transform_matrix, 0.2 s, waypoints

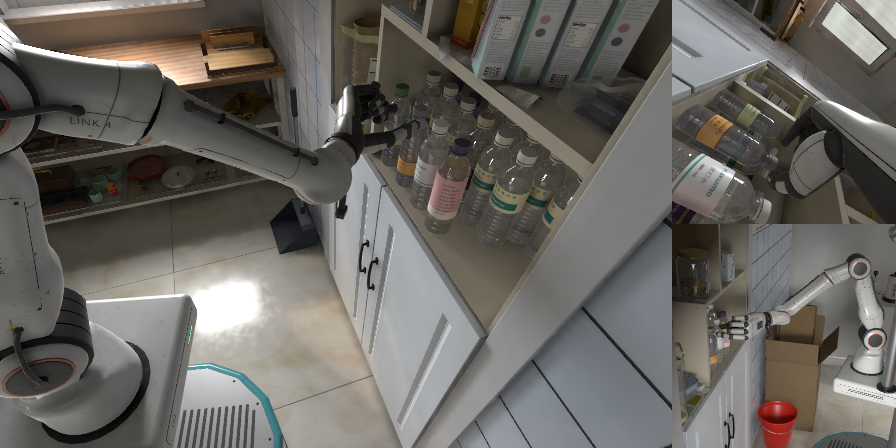R 646 420 197, 92 39 -4, -39 92 1, 33, tips 21 29 176, 22 104 178, 8 62 106, -14 57 93, -30 55 85. Base. Camera 440 -268 613, 7 68 -73, 100 -10 1
matrix: -0.042 -0.390 0.920 0.646 -0.012 0.921 0.390 0.420 -0.999 0.005 -0.043 0.197; gripper: 0.033; thumb: 0.021 0.029 0.176; index: 0.022 0.104 0.178; middle: 0.008 0.062 0.106; ring: -0.014 0.057 0.093; little: -0.030 0.055 0.085
base: 0.000 0.000 0.000

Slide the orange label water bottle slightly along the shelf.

matrix: -0.037 -0.389 0.921 0.656 -0.017 0.921 0.388 0.424 -0.999 -0.001 -0.041 0.197; gripper: 0.029; thumb: 0.021 0.034 0.176; index: 0.022 0.100 0.178; middle: 0.009 0.061 0.104; little: -0.030 0.056 0.084
base: 0.001 0.000 0.000
